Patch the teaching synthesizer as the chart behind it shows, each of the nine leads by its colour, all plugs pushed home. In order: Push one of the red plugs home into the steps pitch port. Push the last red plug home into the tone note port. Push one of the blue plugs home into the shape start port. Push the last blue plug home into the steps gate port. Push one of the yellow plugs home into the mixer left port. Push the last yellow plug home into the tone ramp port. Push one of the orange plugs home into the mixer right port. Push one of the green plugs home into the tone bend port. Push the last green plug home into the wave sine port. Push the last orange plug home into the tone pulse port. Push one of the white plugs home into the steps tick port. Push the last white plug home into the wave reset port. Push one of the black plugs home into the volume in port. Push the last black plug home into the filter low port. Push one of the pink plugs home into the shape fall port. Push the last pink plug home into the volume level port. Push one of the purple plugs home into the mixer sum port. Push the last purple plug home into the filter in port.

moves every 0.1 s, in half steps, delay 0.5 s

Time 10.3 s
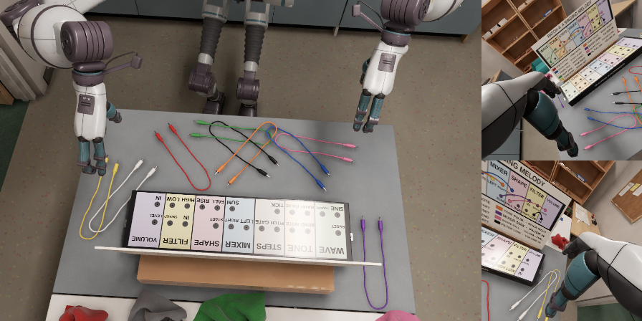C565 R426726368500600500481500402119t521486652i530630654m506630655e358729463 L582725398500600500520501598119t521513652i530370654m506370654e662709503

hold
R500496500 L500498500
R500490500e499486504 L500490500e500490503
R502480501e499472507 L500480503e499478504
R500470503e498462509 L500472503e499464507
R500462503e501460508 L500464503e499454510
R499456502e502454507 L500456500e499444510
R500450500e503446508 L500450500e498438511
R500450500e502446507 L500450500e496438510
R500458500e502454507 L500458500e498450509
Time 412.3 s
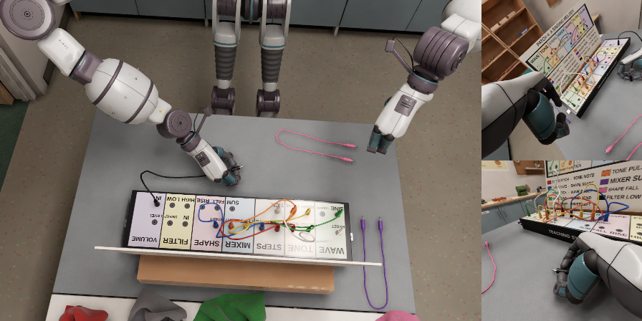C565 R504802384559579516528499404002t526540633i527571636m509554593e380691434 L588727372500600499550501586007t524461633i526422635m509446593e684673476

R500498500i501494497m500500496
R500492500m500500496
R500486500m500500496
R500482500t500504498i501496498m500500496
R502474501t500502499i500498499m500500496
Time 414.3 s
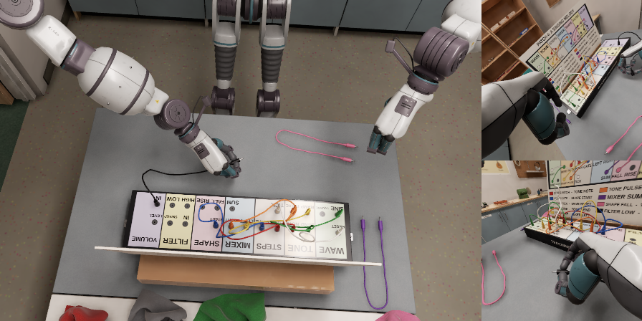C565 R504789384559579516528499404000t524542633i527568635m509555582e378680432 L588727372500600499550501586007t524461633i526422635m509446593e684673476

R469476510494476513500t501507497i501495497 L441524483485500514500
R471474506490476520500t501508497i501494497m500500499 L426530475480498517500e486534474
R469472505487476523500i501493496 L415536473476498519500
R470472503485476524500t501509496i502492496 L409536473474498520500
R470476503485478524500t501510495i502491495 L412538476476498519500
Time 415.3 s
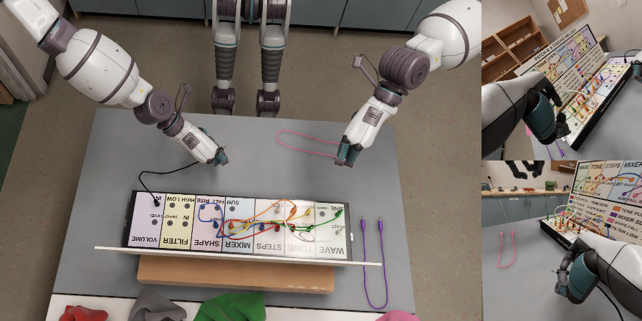C565 R490779389536591521558496419000t525542633i528567635m509556579e379650429 L563737364482596478546528584007t524461633i526422635m509446593e677690466

R466476508477478520500e479478527 L405540472473498519500
R468474503476478519500e479482530 L405538472471498517500
R469476502476478519500e478488531 L405542472471498517500
R472478499476482516500e477496533 L403540471470498519500
R474484496477484514500e475508531 L405544472470498519500e361642546
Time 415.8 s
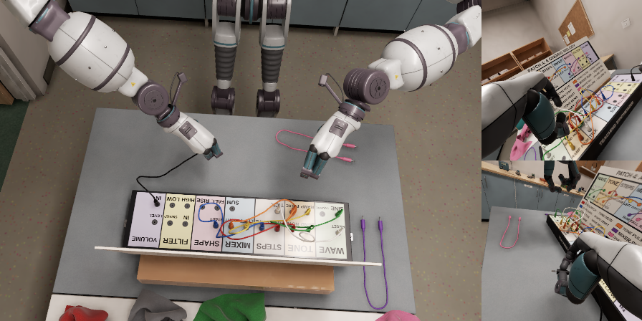C565 R482774389518598511570495429000t525542633i527567636m509556579e377644432 L544743357469587462541548578007t524461633i526422635m509446593e669708461

R478486489477486514500e472516532 L409542473473496516500e360624544
R479486482477488514500e474524530 L413536474474494514500e354606548
R482490479478490513500e474532530 L422532479475494513500e345598558
R484490476477492511500e474540530 L435528483481494510500e341586568
R484494473474494512500m500500501e476548527 L447526488485494508500e344570571
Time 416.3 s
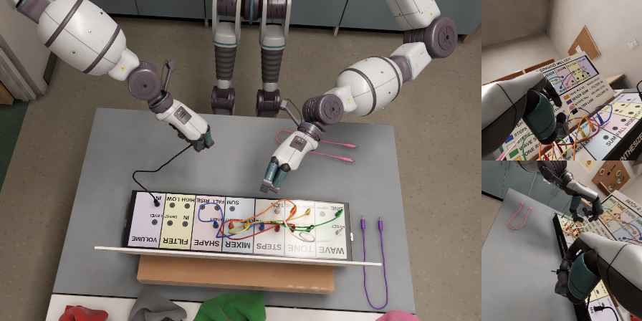C565 R473767389500599489584493446000t525542634i528567636m509556578e368641443 L516753348455567441529573562007t524461633i526422635m509446593e636750466

R486492464471494512500t501507497i501494497e479554527 L463514491489494506500e365550562
R487496457470496513500t501508496i501493496e482562524 L480512496495494503500e398530549
R487498448468496515500t501509496i501492496e486572522 L491506498e445514529
R488498444466496515500t501510495i501491495 Le478504510
R488500441464496514500t501511495
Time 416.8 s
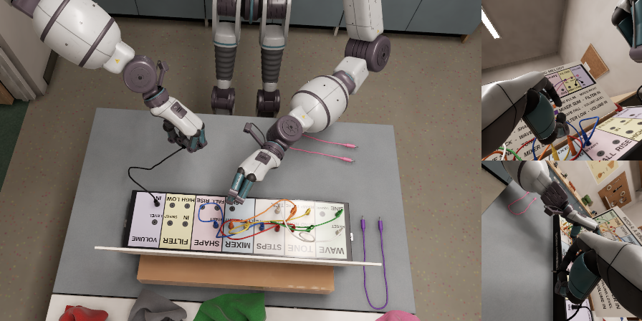C565 R468764382491594468590494457000t525542634i528567636m509556578e362650450 L496760341451548428517587546007t524461633i526422635m509446593e598773479

R488500441463498512500i502490494
R486500443463498512500
R487502446465496512500
R490508451469496510500
R492516458474496509500e510542495
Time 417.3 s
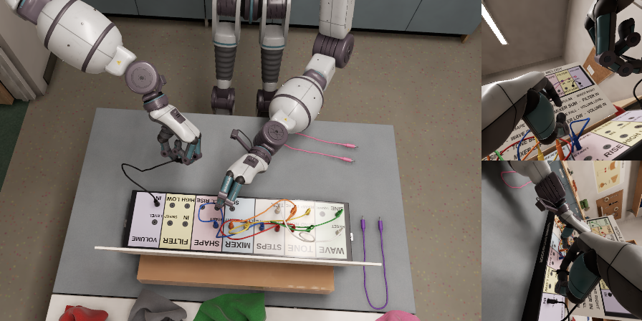C565 R464762368482580442592494462000t525542633i527567636m509556579e359665454 L492762340452544424514589543007t524461633i526422635m509446593e585777486

R495526466478498507500e511542494
R497536476483498504500e511542494 Le499502502
R498552487490498502500e512544495
R498558496e512540495 Le500502500
R501544498t501509496i502491495e511530496
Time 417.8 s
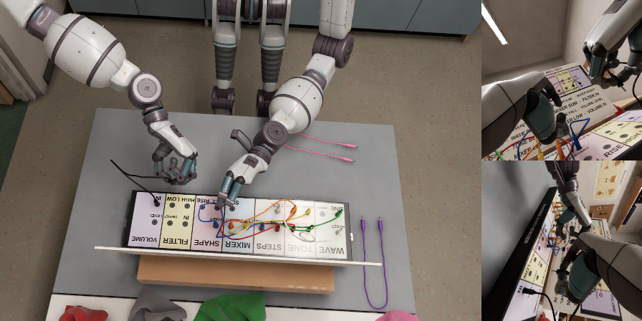C565 R460762353476557421594493467000t525542633i527567636m509556579e361677454 L492762340452544424514589543007t524461633i526422635m509446593e585777486

R502534501t501508497i502493496m500500499e508522497 Le500500500
R500514500t500505498i501495498
R499508502500500500500i500495497
hold
hold
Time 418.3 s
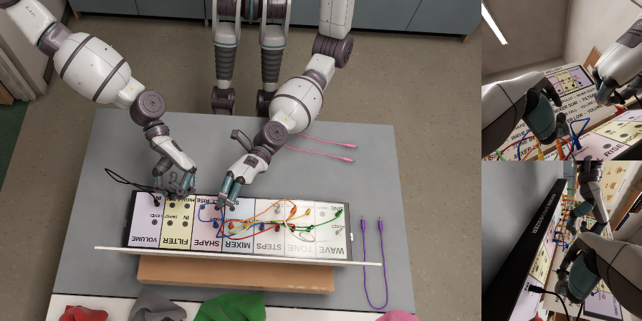C565 R459773348476548416595492468000t525542633i527567636m509556579e364687452 L492761340452544424514589543007t524461633i526422635m509446593e585777486

R500502500503500500500
R498504499508500499500
R498508496514500499500
R498512496514500499500t501506497i501495497m500500501
R498514499511500499500
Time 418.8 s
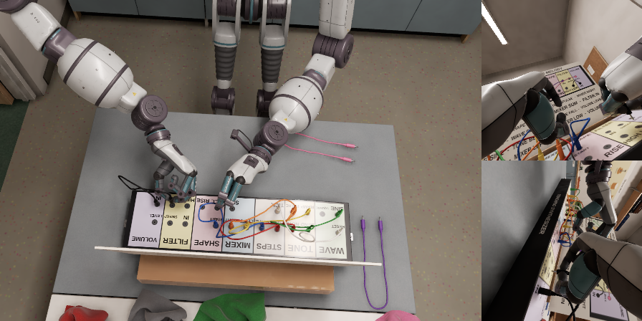C565 R460776348476548416595492469000t525542634i527567636m509556578e364688452 L492761340452544424514589543007t524461633i526422635m509446593e585777486

R500516500507500498500
R500516500t500505498
R500514500
R499508502
Rt501506497i501494497
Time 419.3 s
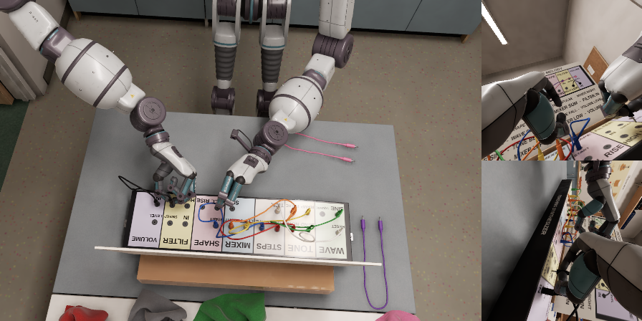C565 R459778347476554420595494468000t525542634i527567636m509556578e365686450 L492762340452544424514589543007t524461633i526422635m509446593e585777486

R500504500t502507497i502493496
Rt502508497i502492496
Rt502510495i502490494
R497504500t503514494i502486492
R496504502t503514493
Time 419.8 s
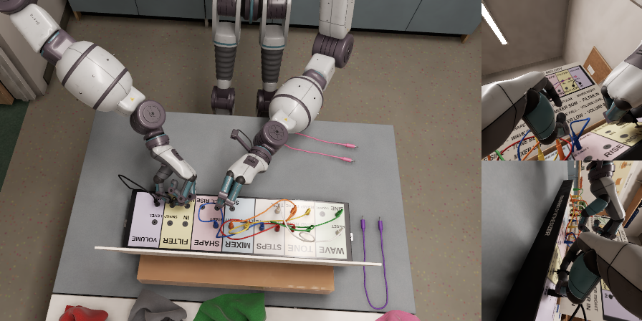C565 R459781348477557421595494468000t524543633i527568636m509556579e365687450 L492762340452544424514589543007t524461633i526422635m509446593e585777486

R496508502
R497508500t502514493i502485491
hold
hold
R496506502502500501500
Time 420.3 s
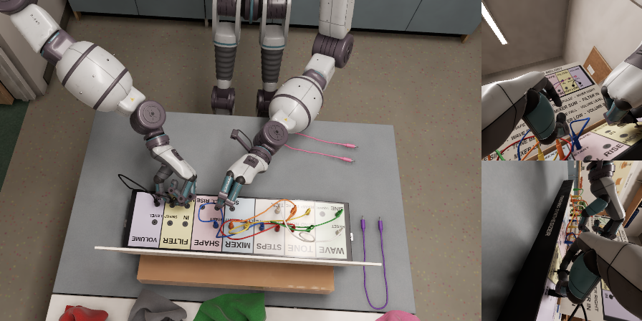C565 R459781348477557421595494468000t524543633i528568636m509556579e365687450 L492762340452544424514589543007t524461633i526422635m509446593e585777486

hold
hold
R499502502t503510495i500487492
R500500500t501503499i500496498
R498494499t499500500i499500500
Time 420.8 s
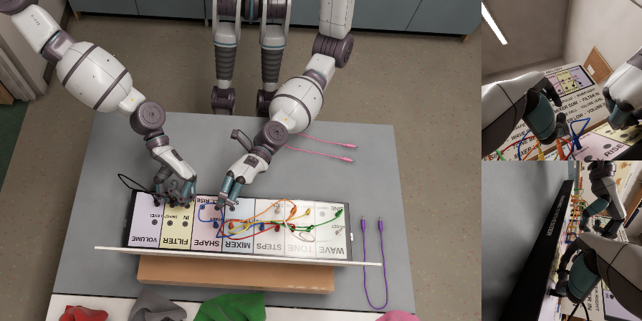C565 R459782348477557421595494468000t524544633i530568637m509556579e366688450 L492762340452544424514589543007t524461633i526422635m509446593e585777486

R498488496t500499500i499501500
R498478493497500500500i500501500e497484497
R498476493t500499500i500502500
Rt499497500i500503500
R498496499t500494500i499507499m500499504
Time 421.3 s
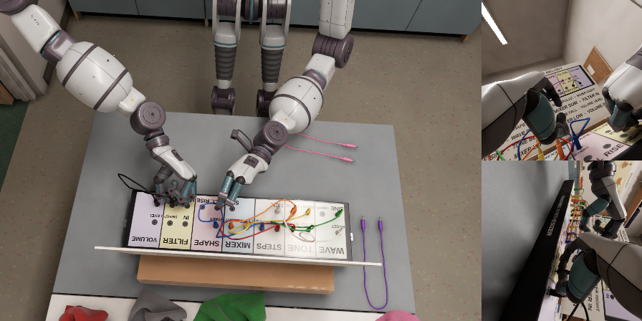C565 R459782348477557422595495468000t524543633i531568637m509556579e366687450 L492762340452544424514589543007t524461633i526422635m509446593e585777486

Rt500496500i498506499m500500507 L500502500
Rt500499500m500500507
Rt500504500i497496499m499499510
R501500498t500507500i498494499
R500502497
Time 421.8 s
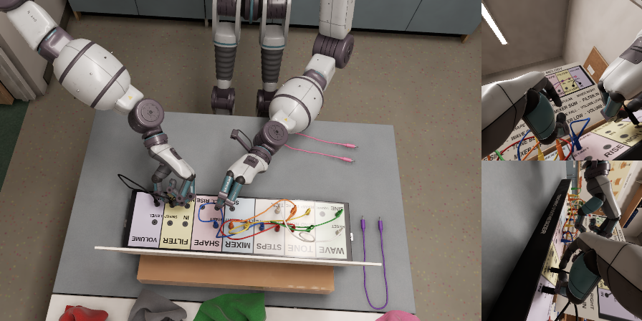C565 R459778347477557421595494468003t524540633i530572637m509556579e365684449 L492761340452544424514589543007t524461633i526422635m509446593e585777486

Rt500504500i501495500
Rt500498500i501495500
R500500500i500498500
Rt501507496i501494496m500500499
Rt502517492i502488492m501500496
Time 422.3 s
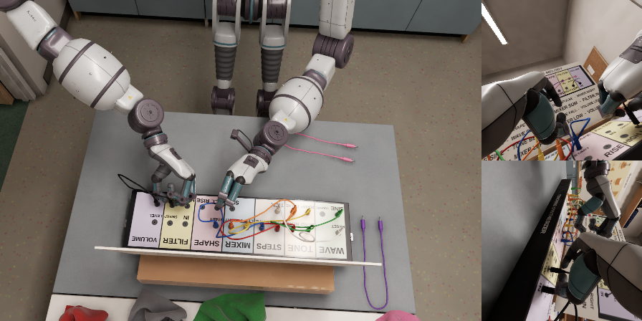C565 R459778347476557421595494468002t524541633i527573636m508554592e365684449 L492761340452544424514589543007t524461633i526422635m509446593e585777486

R498504499t503521489i504482488
R497510500t503521489i504482489m500500496
R496518505m500500496
R495526506i504481489m500500496
R492530506t504520489m500500496
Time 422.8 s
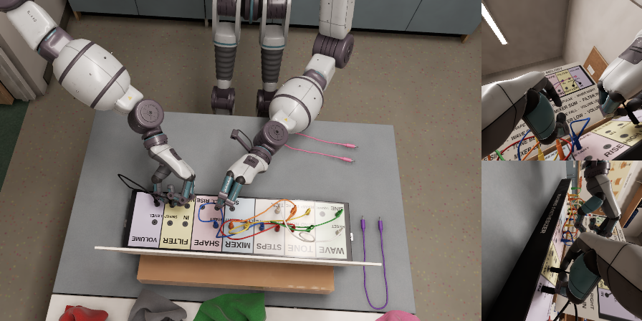C565 R458778346477557421595494468000t524543633i528568635m508554592e365684449 L492762340452544424514589543007t524461633i526422635m509446593e585777486

R490528505m500500496
R492522503
Rm500500497
hold
R493520502m500501498
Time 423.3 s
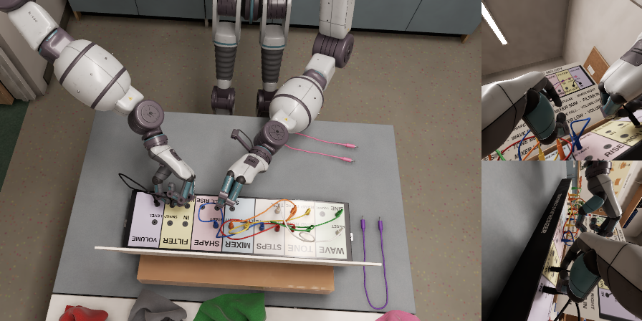C565 R459779346477556421595494468000t523546632i528568634m509554586e365686450 L492761340452544424514589543007t524461633i526422635m509446593e585777486

R496510502t504513492i503487492m500500502
R500502500500500500500t502502498i500499498m500500507 L498496496
R500500500t502493501i499508501m500500511 L498484496e524492481
R500498503t501492501i498510501m500500510 L500466497e551482463
R503490508t501492501i499509501 L504438498e585464434
